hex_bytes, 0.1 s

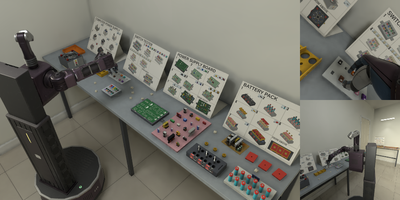R -355 1158 1765, -1 100 -1, 74 1 68, 13, tips 12 21 104, 12 57 105, 6 37 62, -9 34 55, -18 33 50. Base. Camera 1210, -4 64 77, 100 6 0

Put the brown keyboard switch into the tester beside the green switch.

8037FD806800800800D5C800800800800800800800800800800800800800800800800800800
